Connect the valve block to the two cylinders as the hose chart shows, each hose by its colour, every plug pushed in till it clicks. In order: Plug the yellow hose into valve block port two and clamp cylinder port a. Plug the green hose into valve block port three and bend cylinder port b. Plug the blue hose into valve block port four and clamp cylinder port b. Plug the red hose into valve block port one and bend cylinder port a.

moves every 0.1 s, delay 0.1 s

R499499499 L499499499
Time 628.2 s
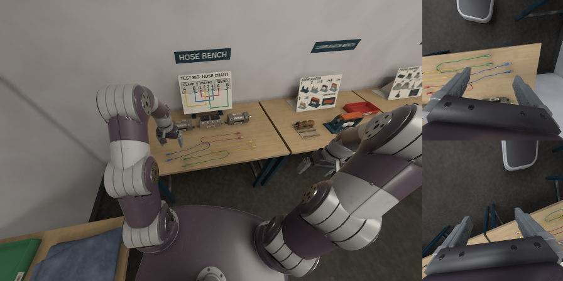C552 R613647321499600499401499511094e578542283 L449655366500600500401500512094e453551315

B503499501
B509496505
B518492509
B528489514
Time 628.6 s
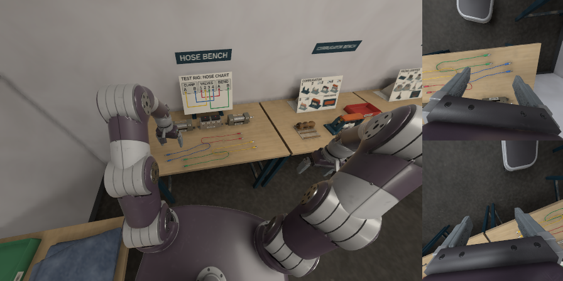C551 R613646321500600500401500511094e579542284 L449655367500600501401500512094e454551316

L503501503 B537486518
B545483522
B551480525
B556478527
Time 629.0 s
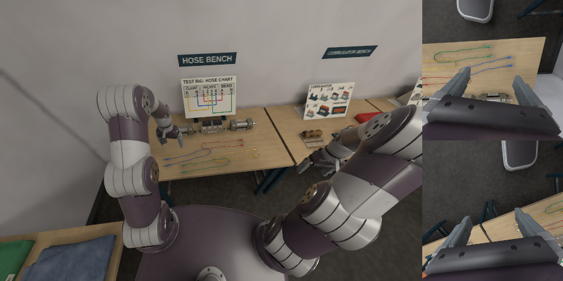C551 R613646321499600500401499511094e577542280 L449655367500600500401500512094e453551314

B560478529
B562477531
B562476531
R499499499 B562477530
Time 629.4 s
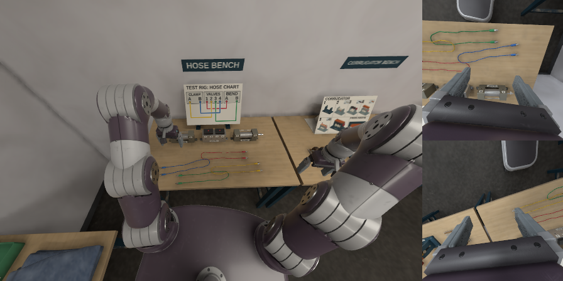C552 R613647321499600499401499511094e577542279 L449655367500600500401500512094e452551313

B560478529
B555479527
B550480525
B544483522
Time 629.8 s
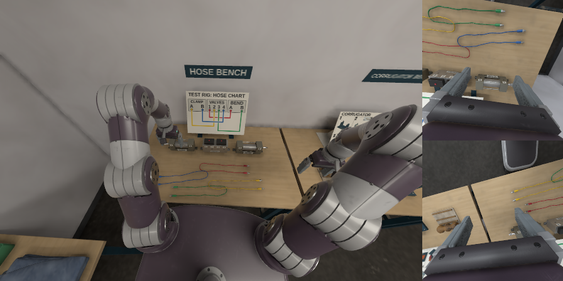C552 R613647320499600499401499511094e577542279 L449656366500600500401500512094e452551312

B536486518
B527489513
B518493509
B509496505
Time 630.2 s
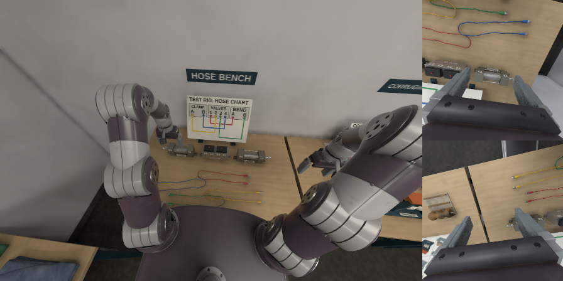C552 R613647320499600499401499511094e577542280 L449656365500600500401500512094e452550312

hold
hold
hold
hold
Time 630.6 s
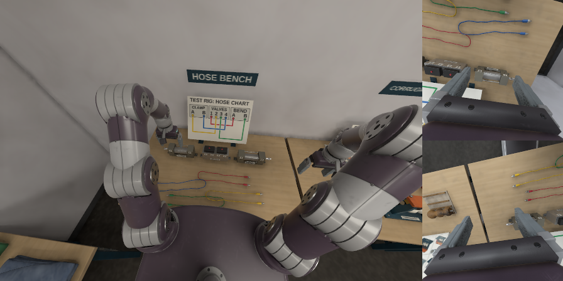C552 R613646320499600499401499511094e578542283 L449655366500600500401500512094e453550315

hold
hold
hold
hold
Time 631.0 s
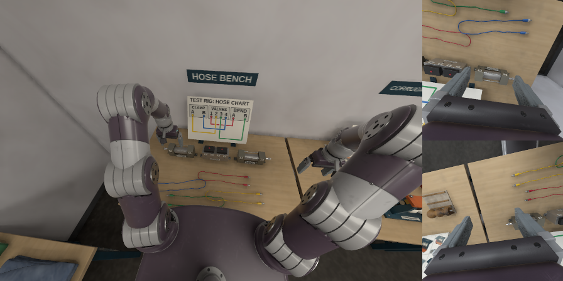C552 R613647321499600499401499511094e578542283 L449656366500600500401500512094e453551315

R488519494500513500460 L519510494500504500460
R477540491500526500460 L539521491500509500460
R472550490501533500460 L549526489500511500460
R471552489501535500469 L551527488500512500476
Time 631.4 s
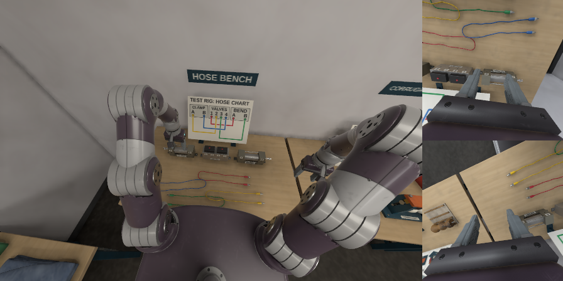C552 R607658319499600499407500536054e580544286 L460662364500600500402500520053e458552317

R469553488501535500500 L551526488500512499500
R468553487501535500500 L550527487500512499500
R468553487501536500500 L550527487501512499500
R469553487501536500500e507541536 L551527488501512499500
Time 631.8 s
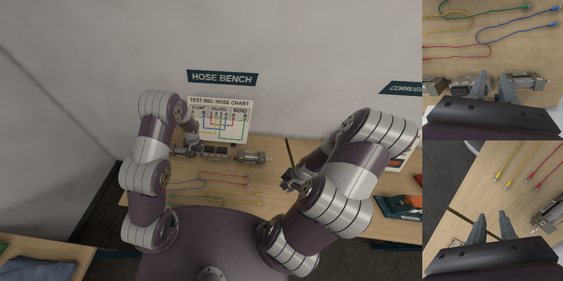C552 R595679314500600499432500574030e583554297 L479672360499600500406499535030e470558321

R469553488501536500500e503547539 L551527488500512499500
R469551489501535500500 L551527488500511499500
R471546489501531500500 L550527488500511499500
R476538490501526500500 L550527488500512498500
